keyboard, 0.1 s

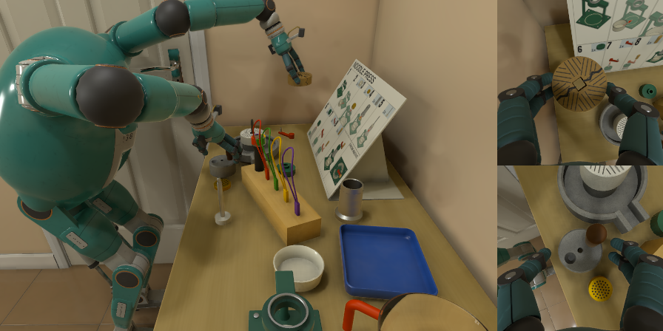R -103 439 865, 19 86 47, 93 1 -37, 88, tips 0 -53 145, 12 53 147, -12 52 147. L 151 284 1112, 46 88 -9, -20 1 -98, 71, tips 0 44 145, 12 -45 147, -12 -44 147. Base. Camera 1281, -2 49 87, 100 5 0

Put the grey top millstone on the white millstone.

R> f10 L> x15
